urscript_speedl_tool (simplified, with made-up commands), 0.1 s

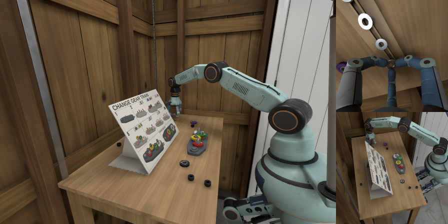R 47 369 1114, 0 100 0, -30 0 95, 20, tips 0 -19 132, 15 9 133, -15 9 132. Base. Camera 404, -1 29 96, 100 2 0

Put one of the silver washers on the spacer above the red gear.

speedl(in_tool([-0.040, -0.128, -0.083, 0.00, 0.00, 0.17]), a=5)
rq_move(246)
set_thumb([0.000, 0.011, -0.009])
set_index([-0.011, 0.001, 0.000])
set_middle([0.010, 0.000, 0.000])
set_base([0.000, 0.000, 0.00])
